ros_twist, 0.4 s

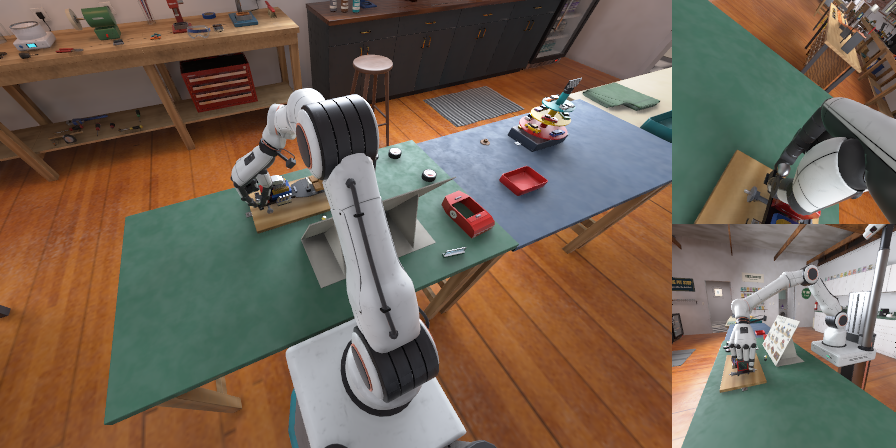R 666 134 86, 1 0 -100, 6 100 0, 0, tips 22 52 177, 23 81 179, 10 64 89, -14 61 79, -31 60 72. Base. Camera 11 127 733, 56 -24 -79, -39 -92 0

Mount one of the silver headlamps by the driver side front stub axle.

twist: {linear: {x: 0.001, y: -0.004, z: -0.014}, angular: {x: 0.02, y: -0.01, z: 0.00}}
gripper: {position: 0.000}
thumb: {thumb_x: 0.000, thumb_y: 0.000, thumb_z: 0.000}
index: {index_x: 0.000, index_y: 0.000, index_z: 0.000}
middle: {middle_x: 0.000, middle_y: 0.000, middle_z: 0.000}
ring: {ring_x: 0.000, ring_y: 0.000, ring_z: 0.000}
little: {little_x: 0.000, little_y: 0.000, little_z: 0.000}
cmd_vel: {linear: {x: 0.000, y: 0.000}, angular: {z: 0.000}}
